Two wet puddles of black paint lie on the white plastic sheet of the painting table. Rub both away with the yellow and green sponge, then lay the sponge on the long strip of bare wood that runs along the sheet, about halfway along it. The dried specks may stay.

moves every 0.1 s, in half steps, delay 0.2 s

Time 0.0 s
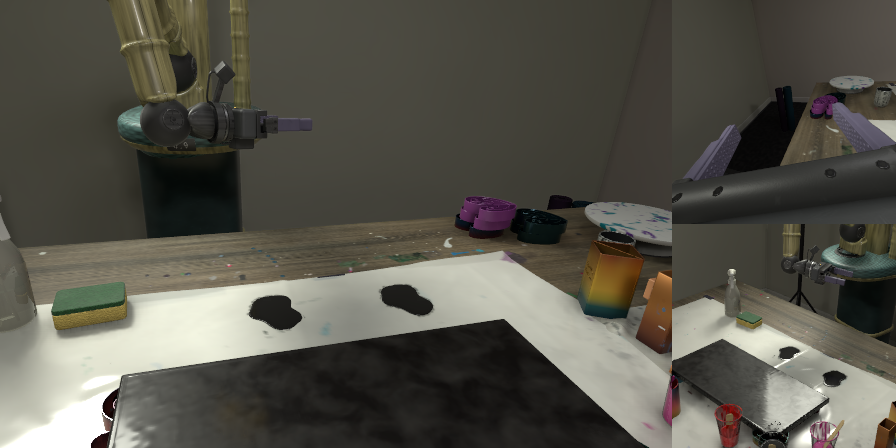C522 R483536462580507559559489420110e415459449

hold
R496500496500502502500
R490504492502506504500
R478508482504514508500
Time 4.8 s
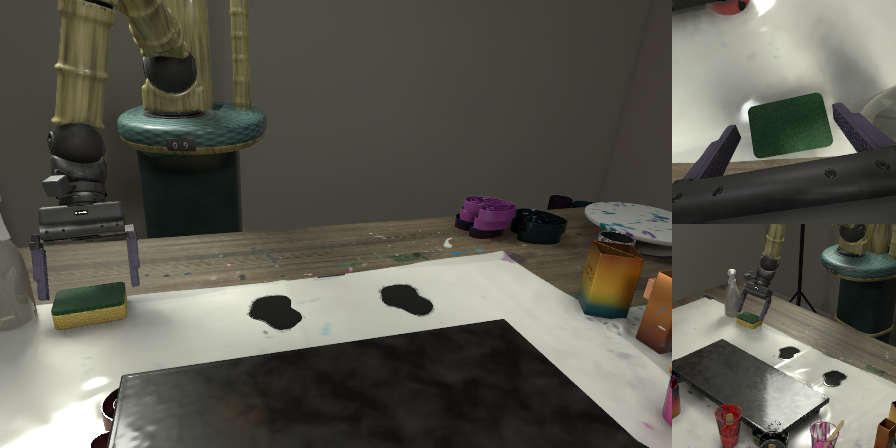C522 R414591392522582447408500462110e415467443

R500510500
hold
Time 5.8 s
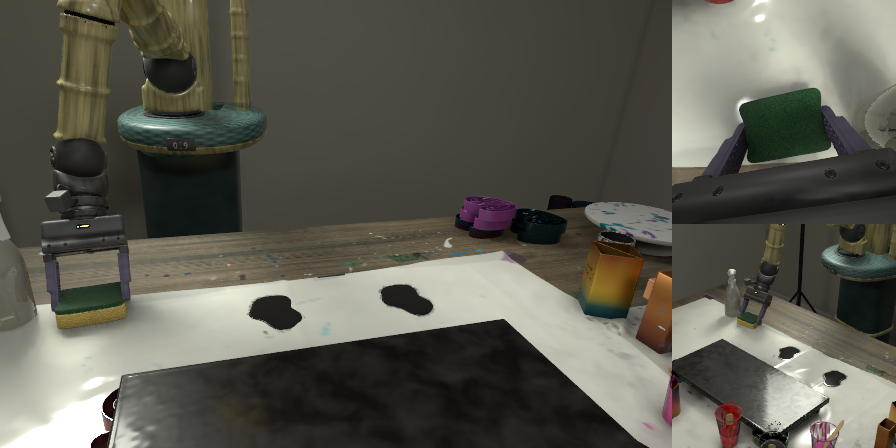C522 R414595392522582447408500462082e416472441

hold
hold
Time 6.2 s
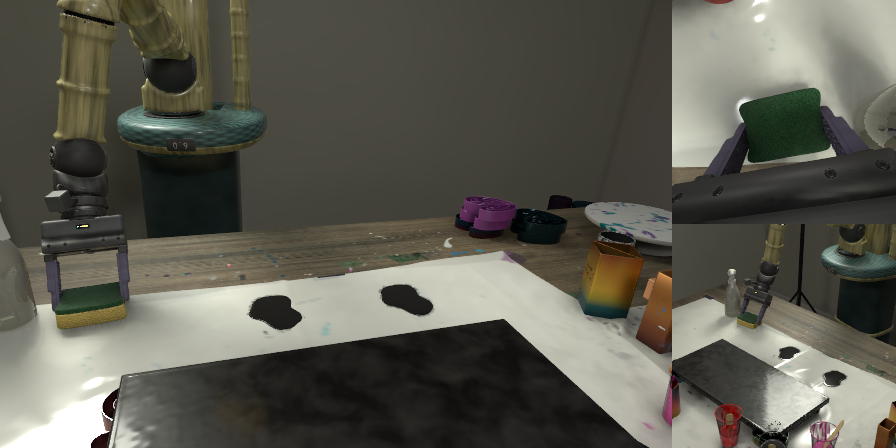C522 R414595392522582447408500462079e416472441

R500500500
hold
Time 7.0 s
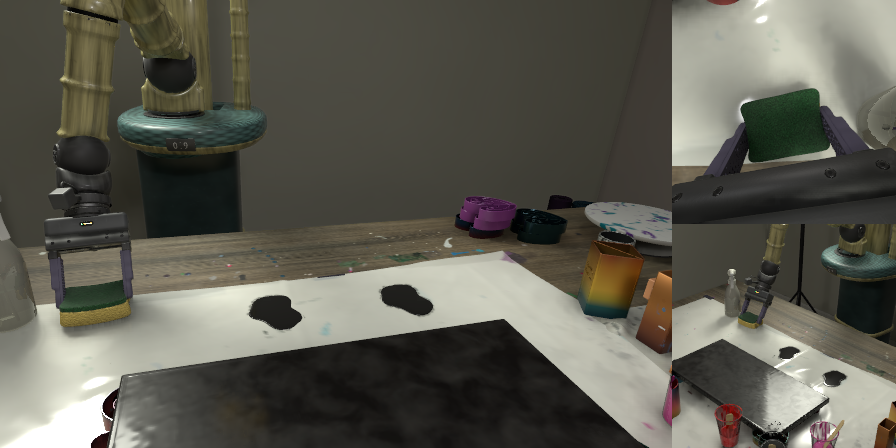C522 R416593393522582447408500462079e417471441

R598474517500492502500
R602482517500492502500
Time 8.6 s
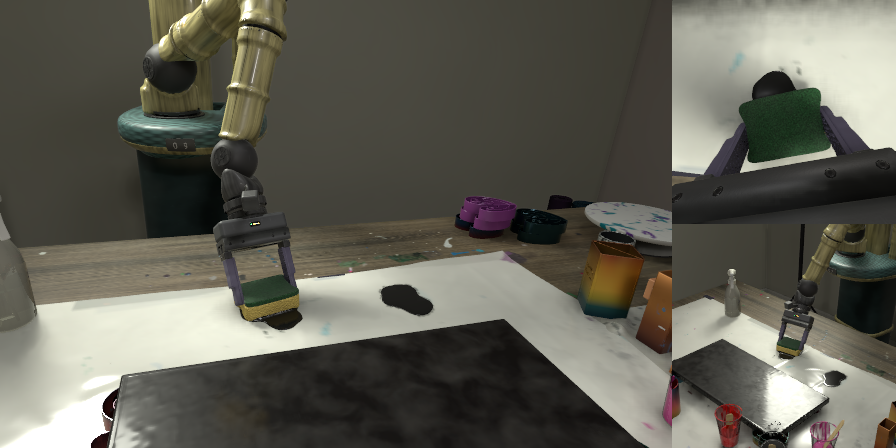C522 R479595403530582451414500448079e469477465

R502504496
R504502494
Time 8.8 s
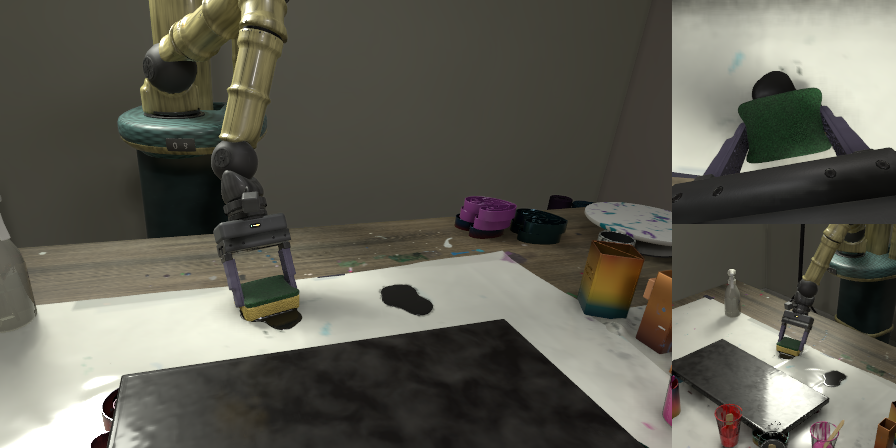C522 R479596403530582451415500448079e469477465

R504490492
R508476486
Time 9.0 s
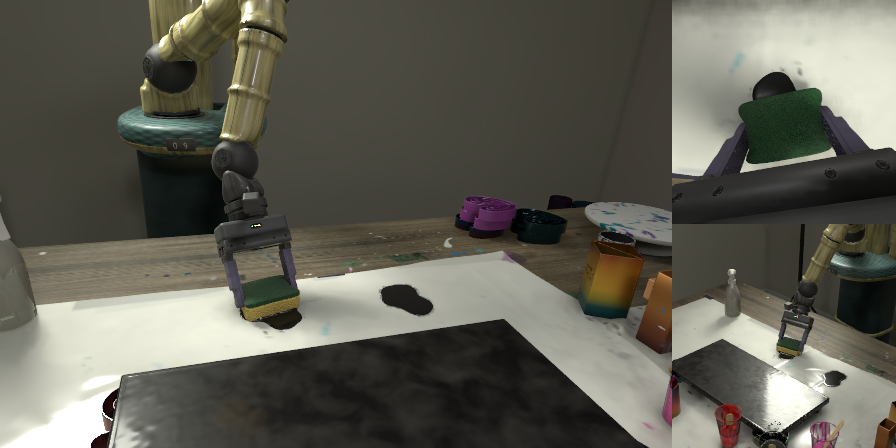C522 R479596403530582451415500448079e469477465

R521478462
R535490442
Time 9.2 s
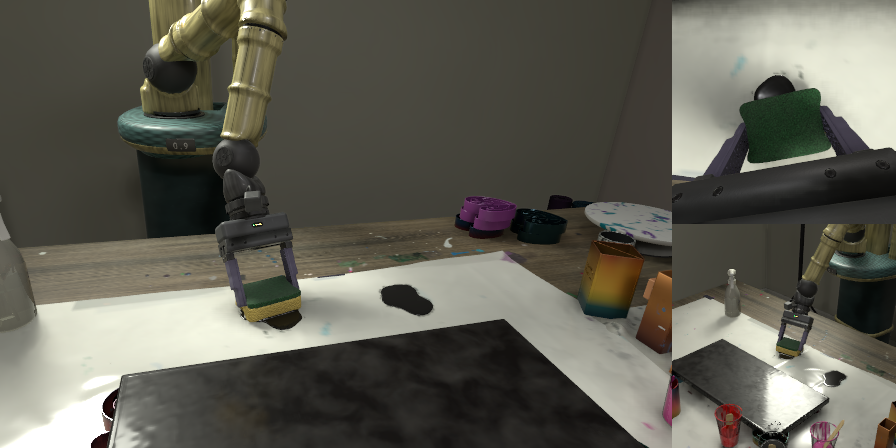C522 R480594402530582452415500448079e469477465

R527508450
R512518476
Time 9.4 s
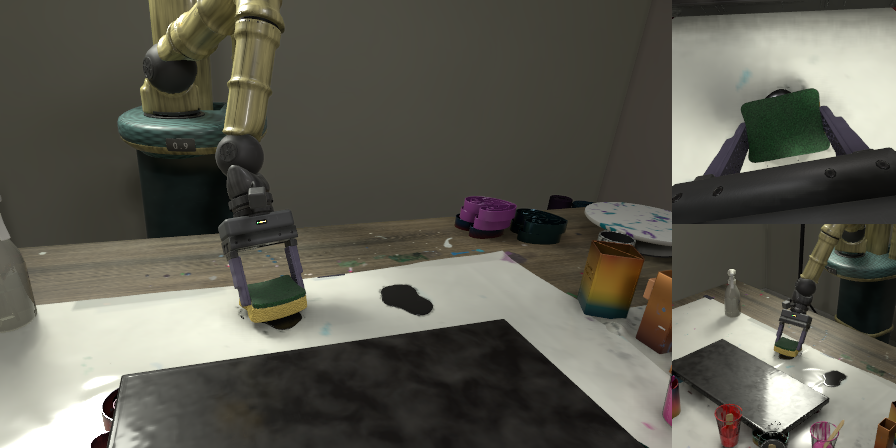C522 R483592397530582451415500448079e467475464

R504516494
R500514498
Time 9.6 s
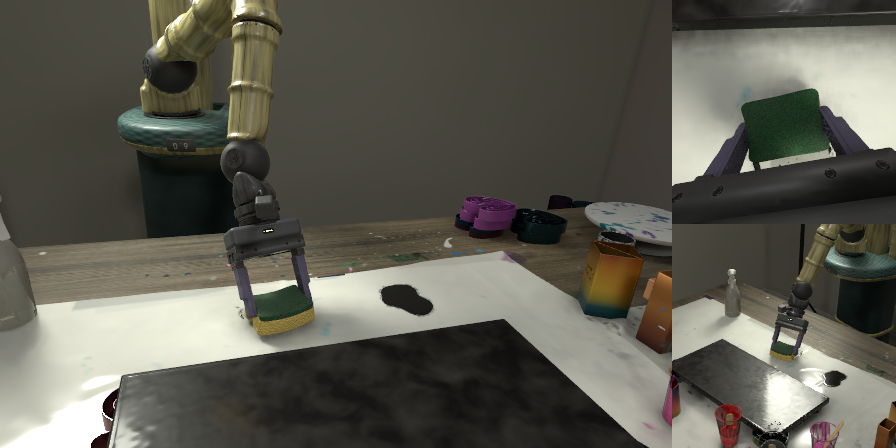C522 R486594392530582452415500448079e465477460

hold
hold
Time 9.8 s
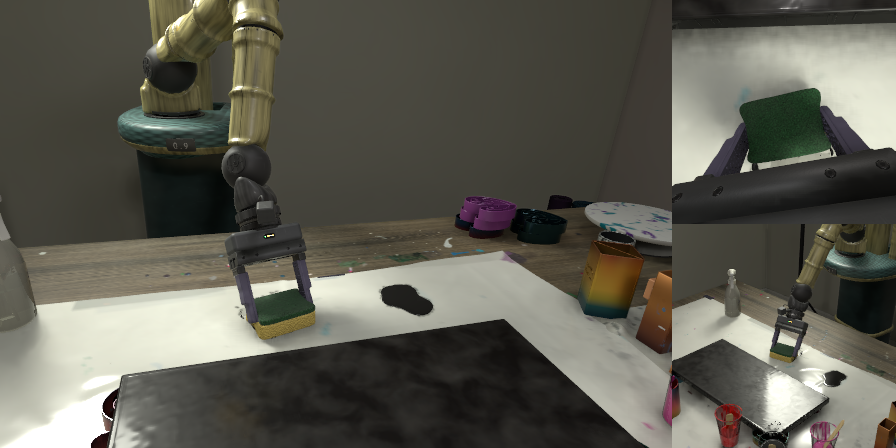C522 R486595392530582452415500448079e465479459

hold
hold
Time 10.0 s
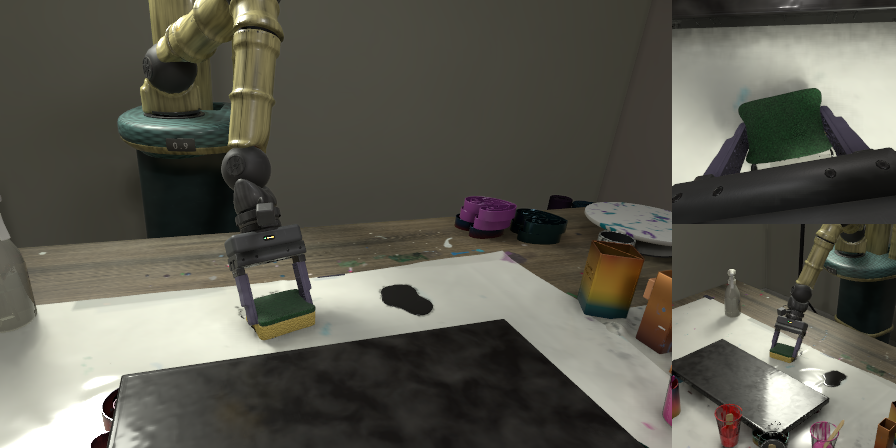C522 R486596392530582451415500448079e465480459

hold
R494502502
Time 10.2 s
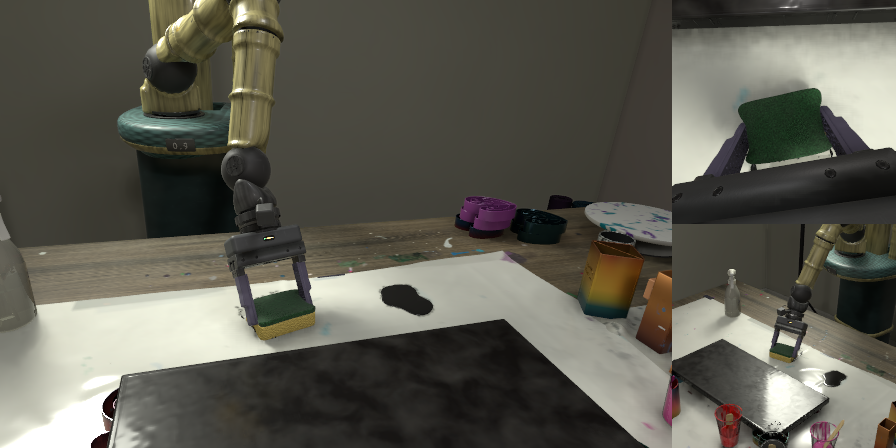C522 R486596391530582452415500448079e465480459

R488504502
R472504518
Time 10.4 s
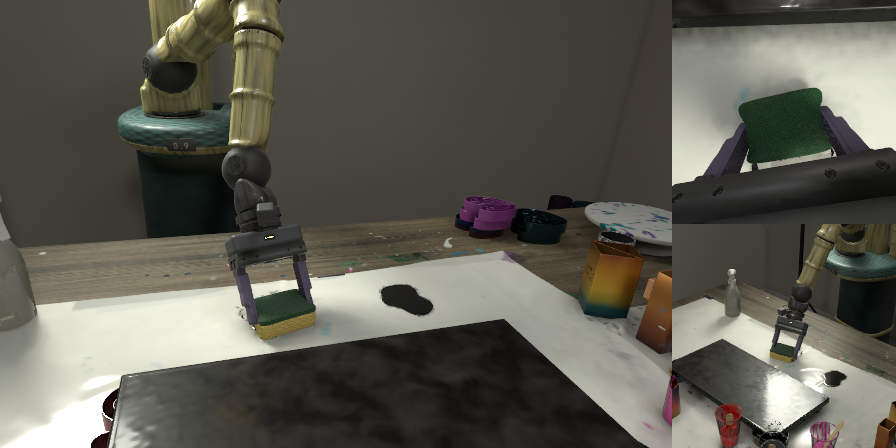C522 R486596392530582451415500448079e465480460

R457502535
R461502551
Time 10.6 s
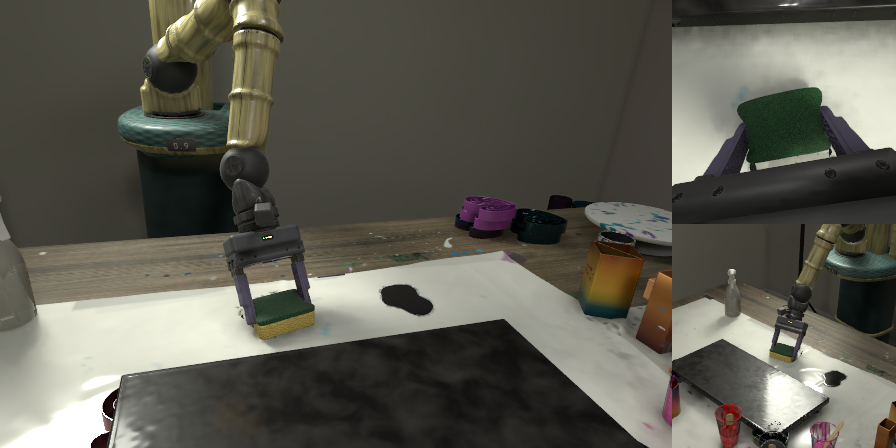C522 R485596392530582451415500448079e465480460

R475502558
R499502542
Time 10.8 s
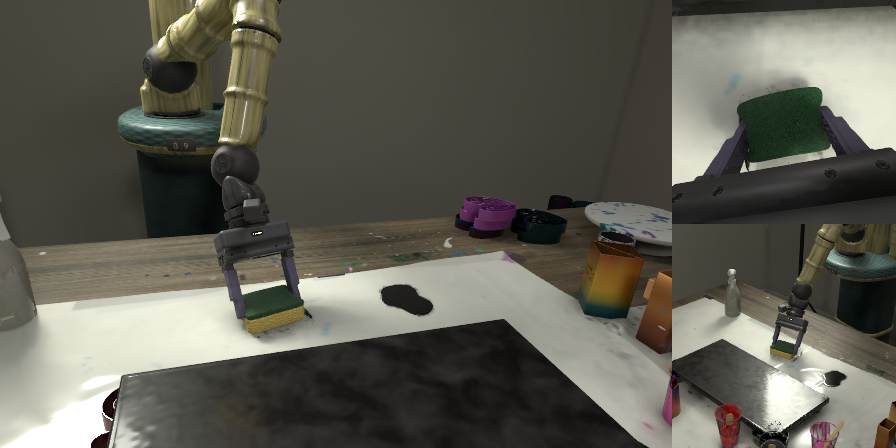C522 R480596397530582451415500448079e466479461

R520504518
R536504485
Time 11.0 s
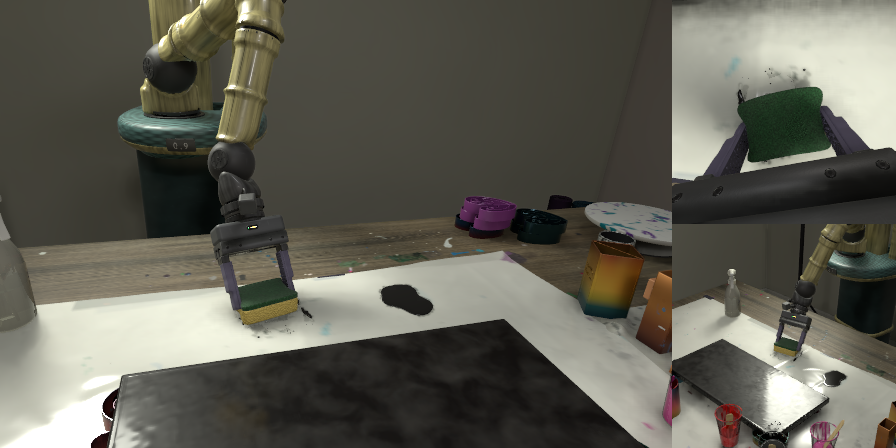C522 R478596402530582451415500448079e468478464

R543504457
R533504442
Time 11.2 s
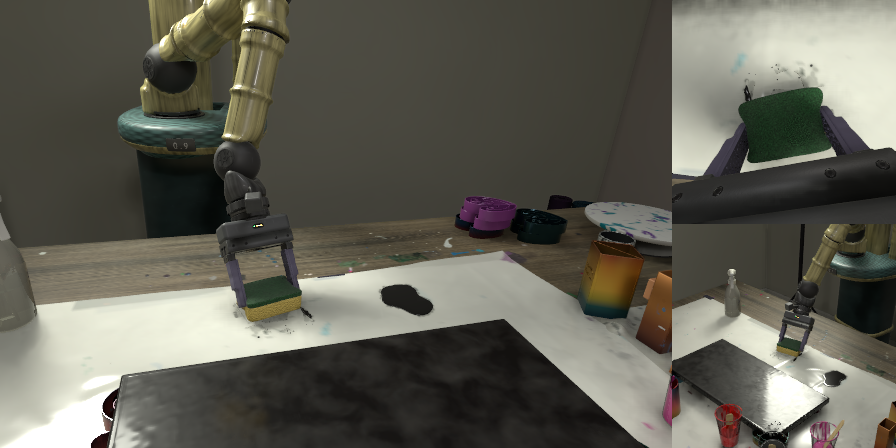C522 R481596403530582451414500448079e470478465

R517502444
R490502466
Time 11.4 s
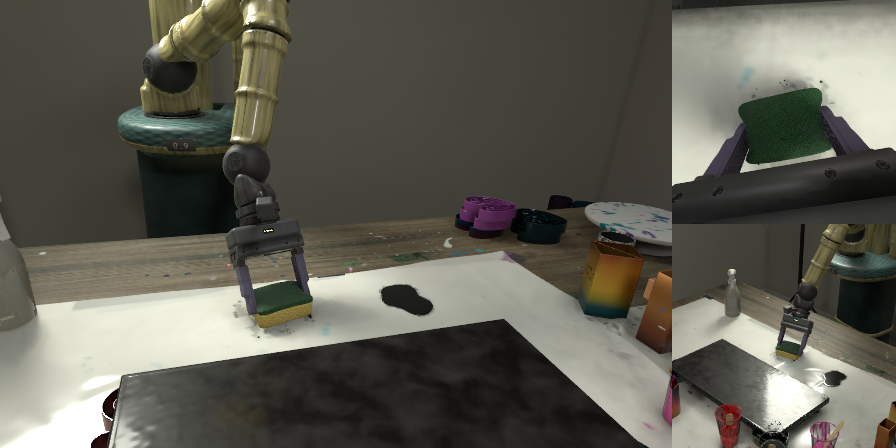C522 R486596397530582451415500448079e469479464

R470502490
R458502509
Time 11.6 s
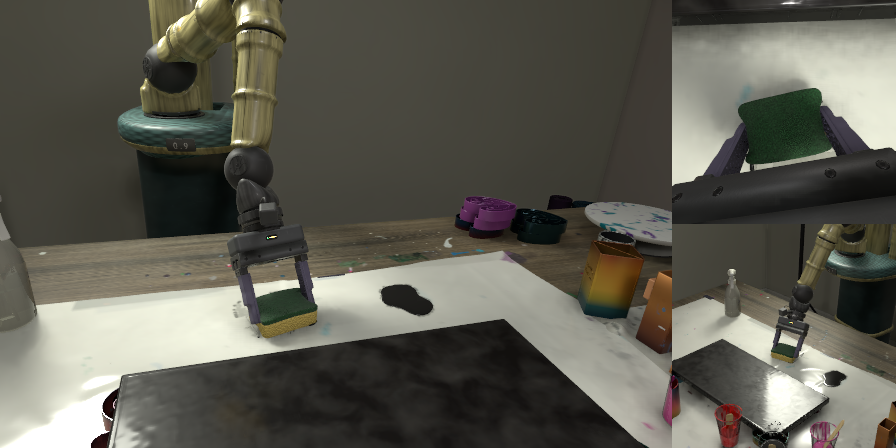C522 R487596392530582452415500448079e466480460

R452502521
R455502537
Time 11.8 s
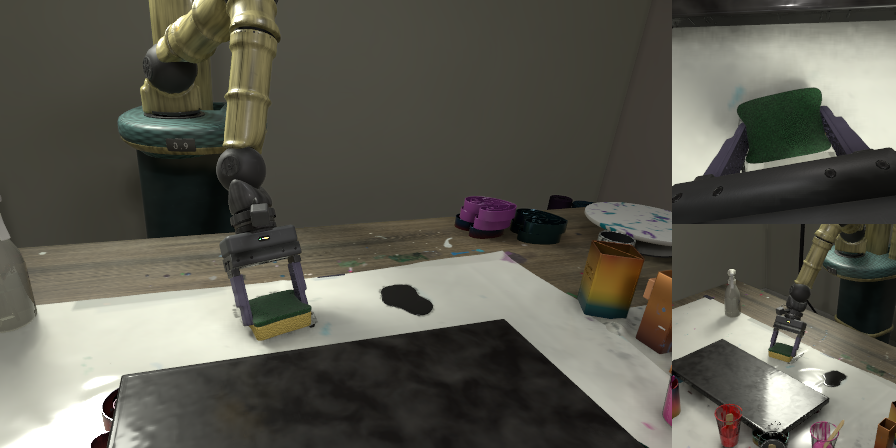C522 R483596391530582451415500448079e464480459

R459502547
R469502558
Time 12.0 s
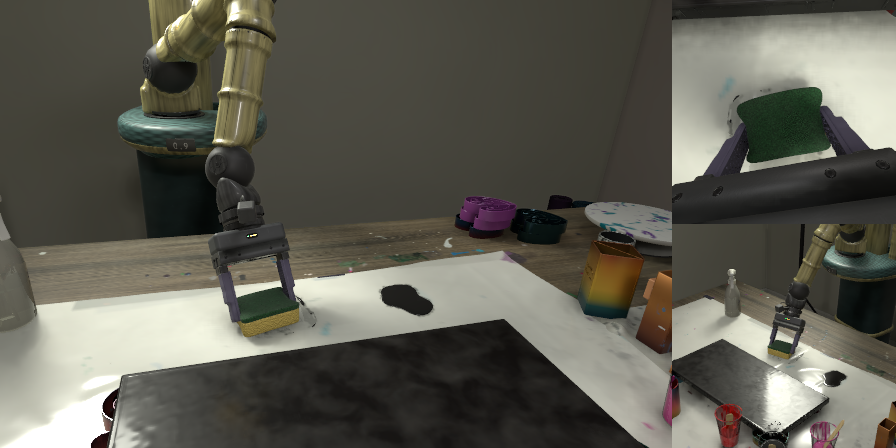C522 R478596394530582451415500448079e464479459

R483502562
R501502558
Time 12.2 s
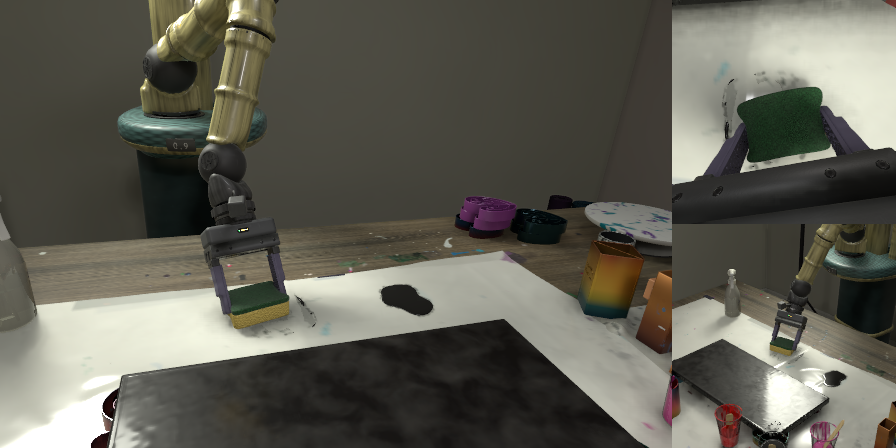C522 R474596399530582451415500448079e466478461

R519502552e539500541
R542502531e543506545
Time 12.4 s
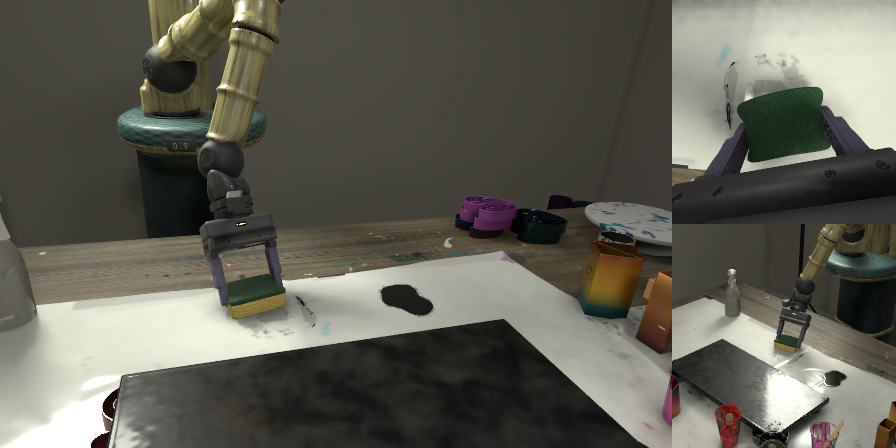C522 R473596406530582451414500448079e468477464

R558502509e539512541
R564502485e530518526
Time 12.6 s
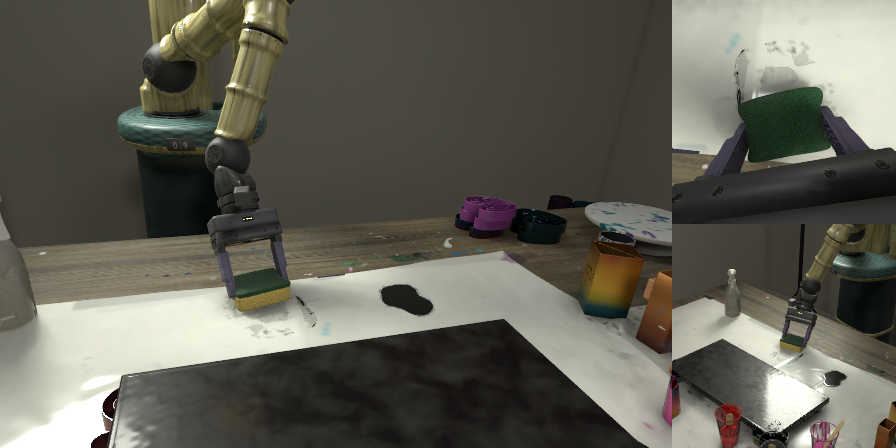C522 R476596410530582451414500448079e472477468

R563502463e510514502
R555502445e490512478
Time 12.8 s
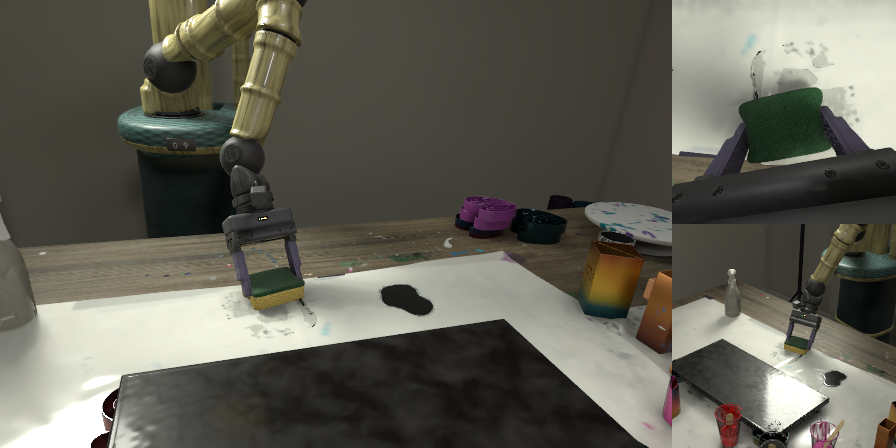C522 R483596410530582451415500448079e476478472

R545504435e477514460
R527504428
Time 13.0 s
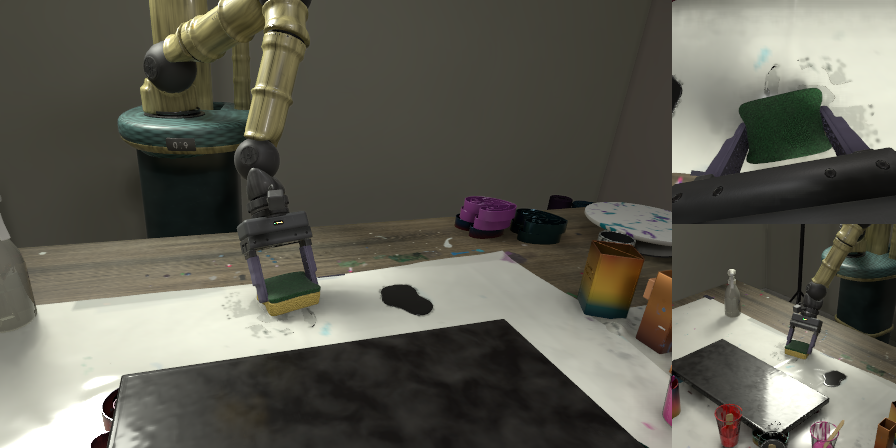C522 R489596406530582452415500448079e478479473

R511502426
R489502432
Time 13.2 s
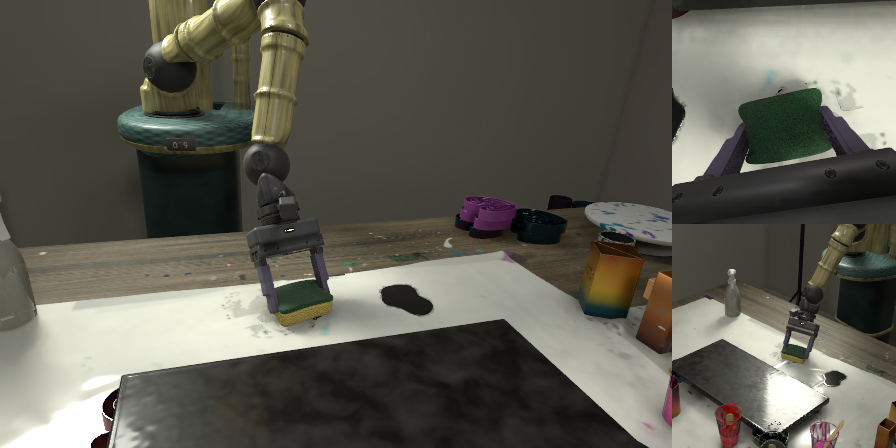C522 R494596398530582452415500448079e475481469

R473502444
R457502463
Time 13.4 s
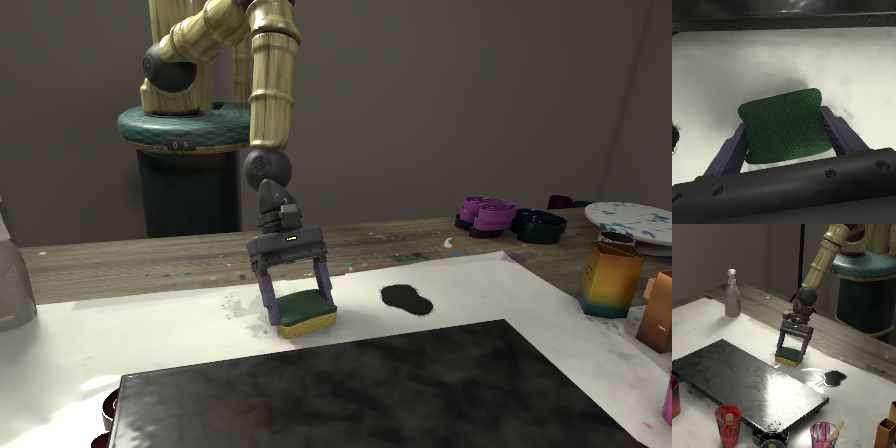C522 R494596391530582452415500448079e471482463

R444502481
R436502505
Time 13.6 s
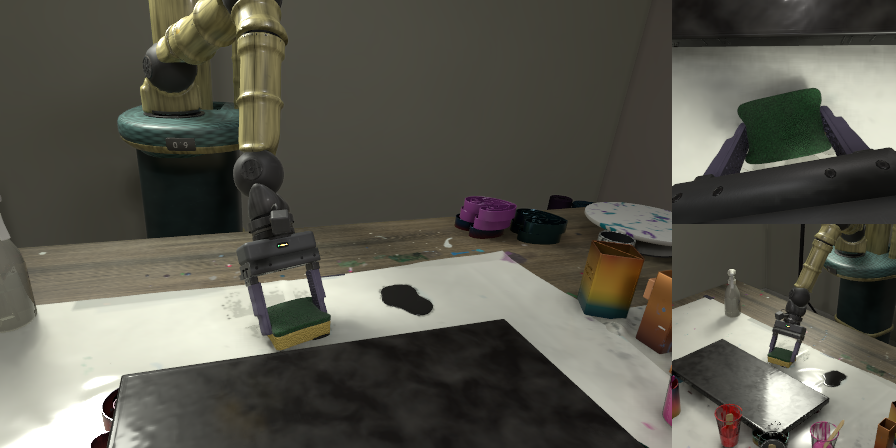C522 R491596385530582452415501448079e465483458

R436502529
R439502545
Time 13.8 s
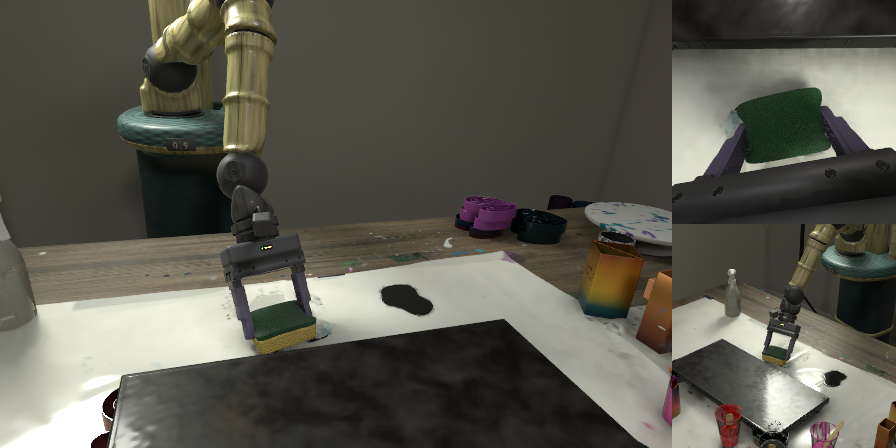C522 R485596384530582452415501448079e462482455

R443502557
R455502569
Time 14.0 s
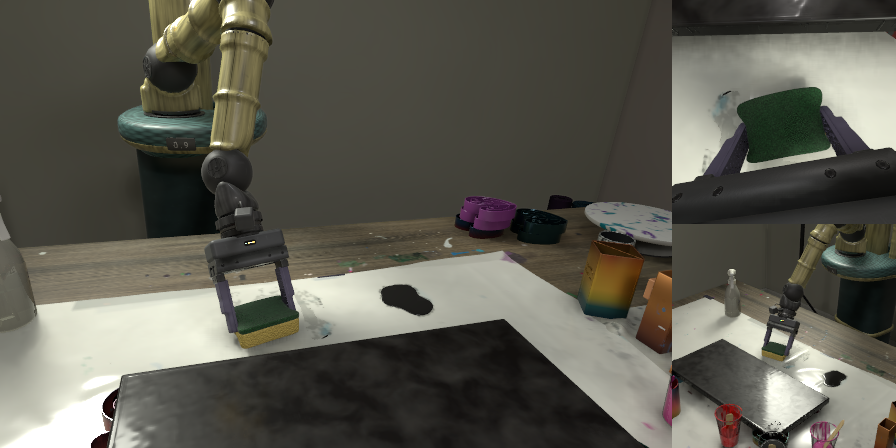C522 R478596388530582451415500448079e463481456

R475502576
R497502572
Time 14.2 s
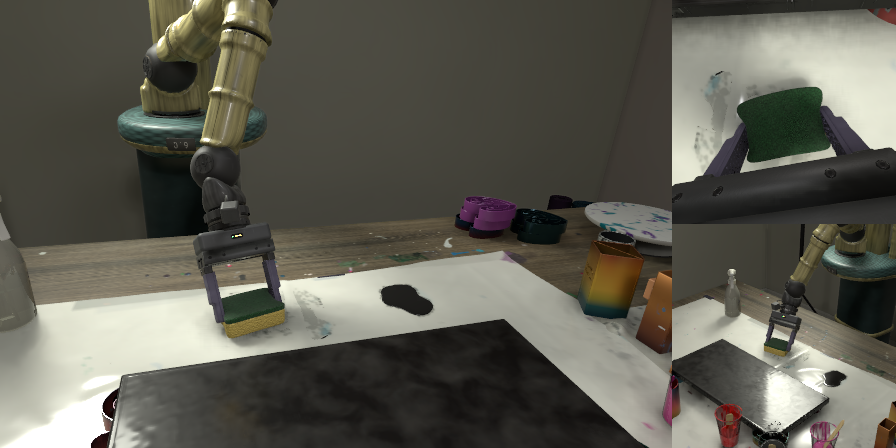C522 R473596394530582451415500448079e465480459

R513502566
R529502552
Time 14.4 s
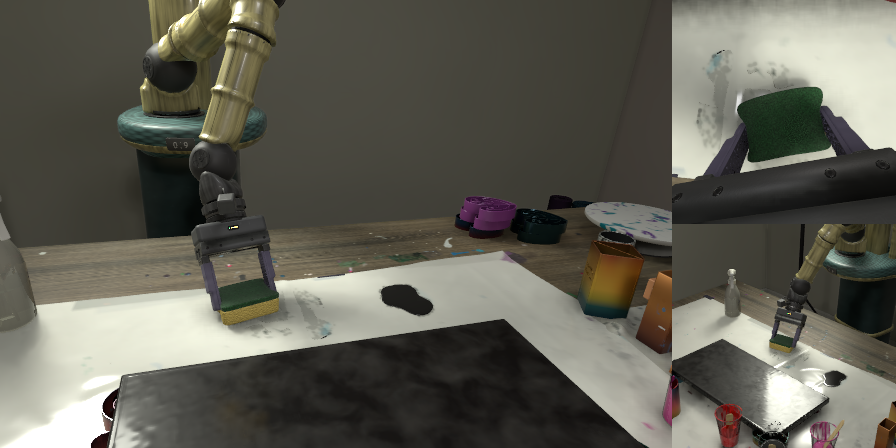C522 R471596402530582451415500448079e468478462

R545500537
R556486525500496500500
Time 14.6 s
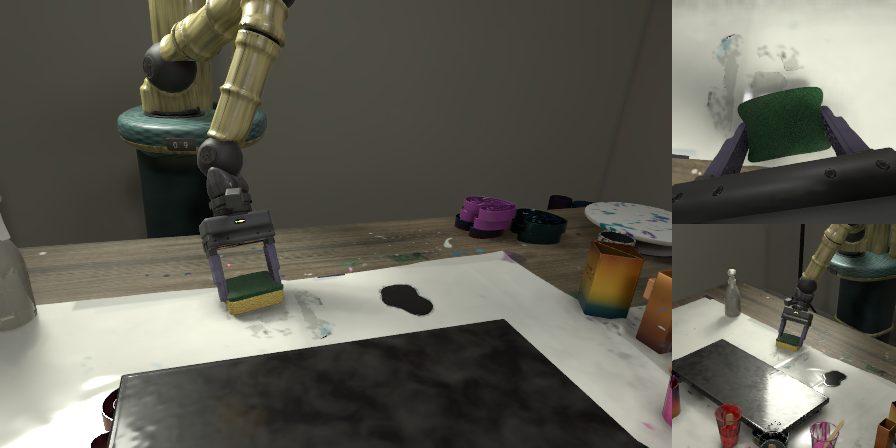C522 R473596408530582451415500448079e471478466

R560470519500494500500e515476542
R574466515500490500500e517478544
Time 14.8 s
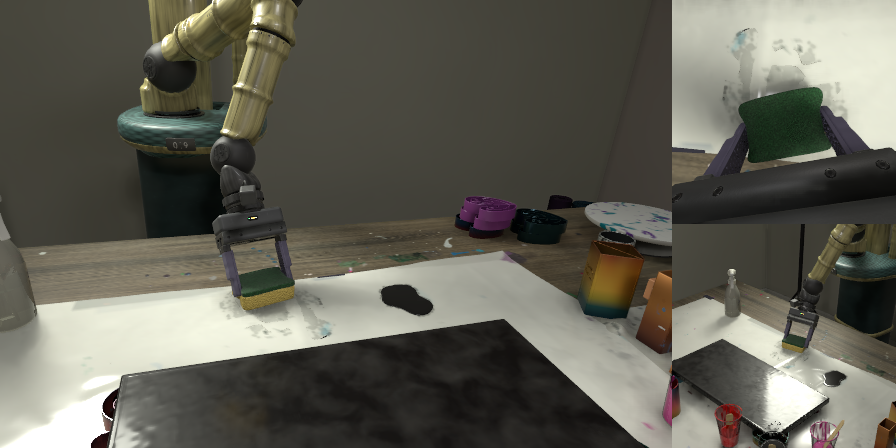C522 R478596411530582451415500448079e475477470

R590472511500484500500e514484534
R602484507498482500500
